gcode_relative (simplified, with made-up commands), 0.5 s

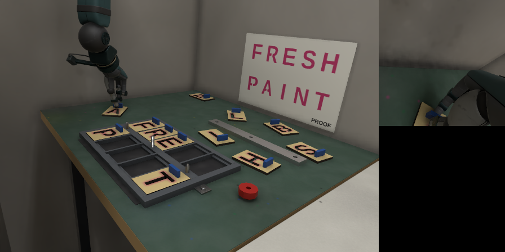R 501 -82 22, -1 -4 -100, 99 -16 0, 0, tips 15 38 124, 17 55 125, 6 44 65. Base. Camera -320 -415 285, 93 11 -36, 14 -99 5

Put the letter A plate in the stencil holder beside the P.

G91 G1 X0.3 Y-0.5 Z27.5 A0.5 B-0.1 C-1.1 S0.0
M100 (middle) 0.0 1.1 -1.5
